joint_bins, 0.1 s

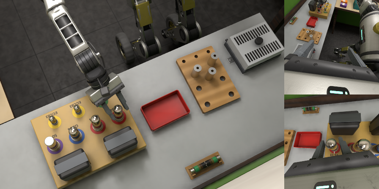R joints 101 78 -102 86 -80 45 -12, 558 -452 939, 67 19 -72, 27 -96 0, 45. L joints 62 61 -3 131 -49 89 -6, 258 157 1147, 13 -80 -59, -99 -10 -8, 110. Torso joints 330. Base. Camera 857 -545 1989, -29 17 -94, 41 91 4

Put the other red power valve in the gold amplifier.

128 128 128 128 128 128 128 104 128 128 128 128 128 128 128 255 128 128 128 128
